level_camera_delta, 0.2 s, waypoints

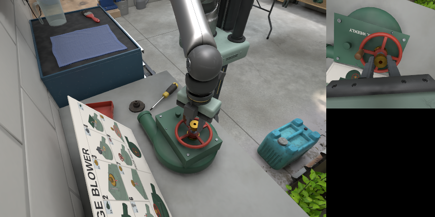R 89 461 349, 2 100 0, 77 -1 -64, 28. Camera 629, -1 74 67, 100 2 0

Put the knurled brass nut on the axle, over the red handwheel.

R500504500500500500490
